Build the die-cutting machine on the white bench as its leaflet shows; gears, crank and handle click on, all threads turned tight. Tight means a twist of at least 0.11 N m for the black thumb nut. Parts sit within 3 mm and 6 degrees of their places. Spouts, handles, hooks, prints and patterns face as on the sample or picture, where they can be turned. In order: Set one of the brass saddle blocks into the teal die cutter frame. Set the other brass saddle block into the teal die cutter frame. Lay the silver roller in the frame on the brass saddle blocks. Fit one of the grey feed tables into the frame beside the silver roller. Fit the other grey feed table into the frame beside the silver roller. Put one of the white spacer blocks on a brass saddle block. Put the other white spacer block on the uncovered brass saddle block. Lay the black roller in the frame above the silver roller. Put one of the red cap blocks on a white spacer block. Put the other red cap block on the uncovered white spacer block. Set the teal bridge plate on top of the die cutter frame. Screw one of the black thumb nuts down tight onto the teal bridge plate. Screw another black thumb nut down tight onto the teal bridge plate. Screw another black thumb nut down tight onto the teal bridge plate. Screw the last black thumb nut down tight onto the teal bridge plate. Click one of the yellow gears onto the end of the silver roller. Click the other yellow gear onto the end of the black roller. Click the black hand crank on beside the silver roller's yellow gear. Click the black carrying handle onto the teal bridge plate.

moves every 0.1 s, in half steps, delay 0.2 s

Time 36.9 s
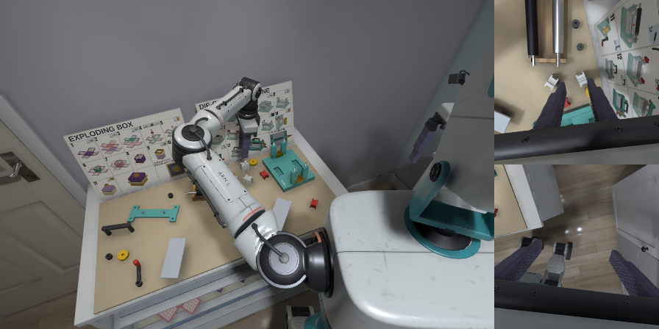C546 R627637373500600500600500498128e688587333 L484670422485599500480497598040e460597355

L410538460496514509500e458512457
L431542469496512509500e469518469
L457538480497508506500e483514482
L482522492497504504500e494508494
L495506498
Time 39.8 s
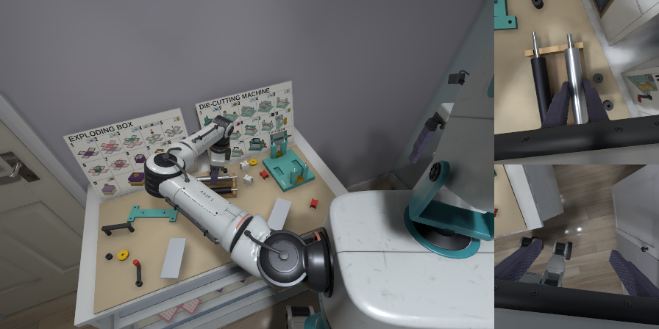C546 R627637374500600500600500498128e688587333 L455691410475597499495500600026e447606343

L568442511498534496500
L577452513498536496500
L583460514501536497500
L586466515500538496500e523480522
L586470512499538498500e530476527
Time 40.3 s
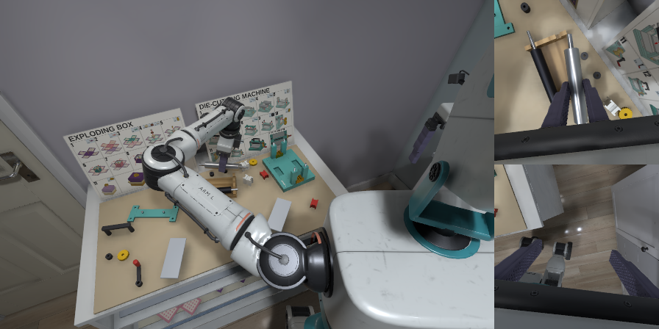C546 R627637373500600500600500498128e688587333 L469675412477597504519500598026e449599344

L587472514499536498500e530482525
L588474516501536497500e533484527
L587476514502536499500e536484528
L589478513503538501500e539486529
L590484515502538499500e540488528
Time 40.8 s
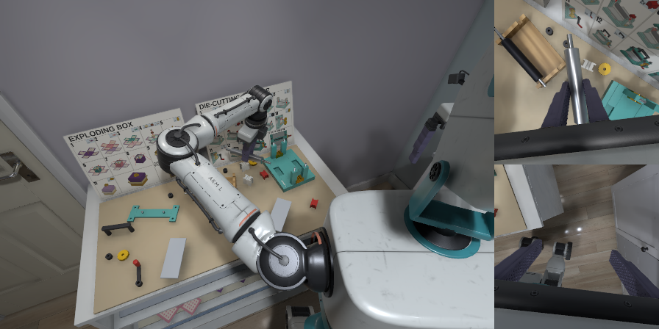C546 R627637374500600500600500498128e688587333 L493667416482598511552500585026e457594351

L590490515502536499500e546490530
L590494515503536501500e548494531
L587504514504536503500e548500531
L580518513504536503500e545506528
L558530510503530501500e529512520
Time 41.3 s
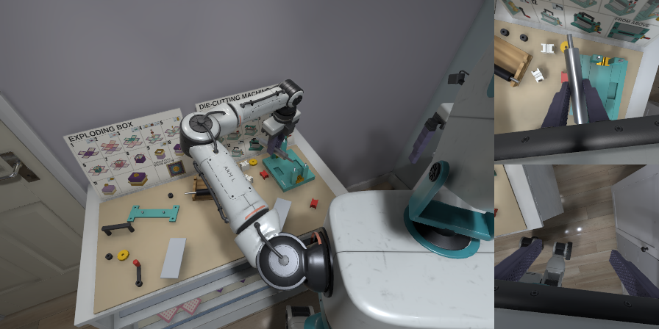C546 R627637374500600500600500498128e688587333 L517664419487597518579499562026e469591359

L531532506503520501500e513514511
L510522501503510501500e502510504
Le500502500
hold
L500496500500500500500
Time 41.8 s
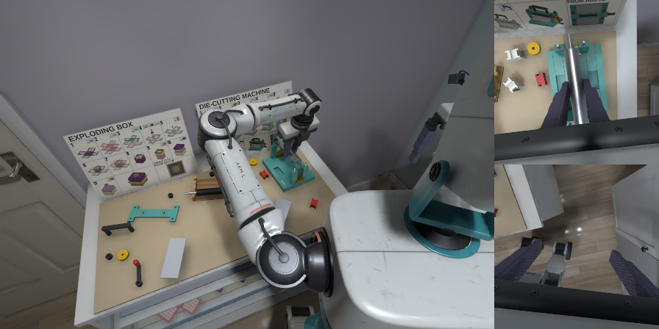C546 R627637374500600500600500498128e688587333 L530671422490597523591500541026e476594364

L500500500
L499520498
L499542498
L497558499
L500560500
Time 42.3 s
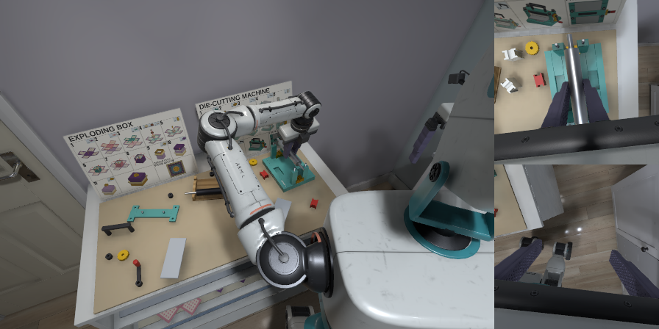C546 R627637373500600500600500498128e688587333 L530674421490597523591500541026e476595364

L502546499
L500528500
L500518500
L500516500e504502503
L500510500
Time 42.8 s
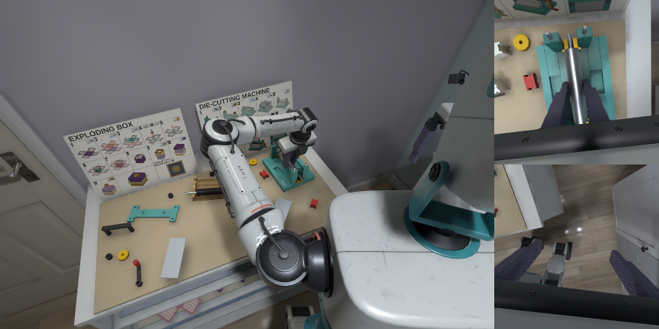C546 R627637373500600500600500498128e688587333 L530687422490597523591500541026e477602366

hold
hold
hold
L500498500500500500515
hold
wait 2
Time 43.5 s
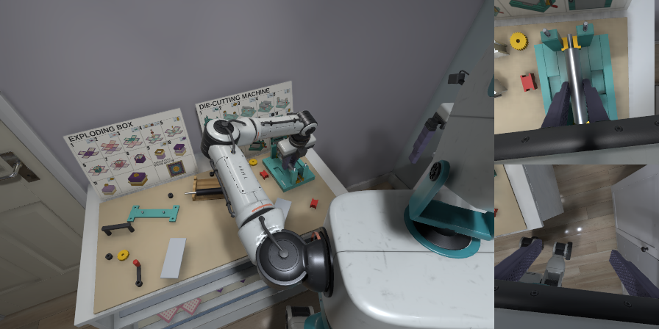C546 R627637373500600500600500498128e688587333 L530689422490597523591500541026e477602366

hold
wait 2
L500474500
L501444497498502501500
L500420491496510500500
L496412480492520502531e486458483
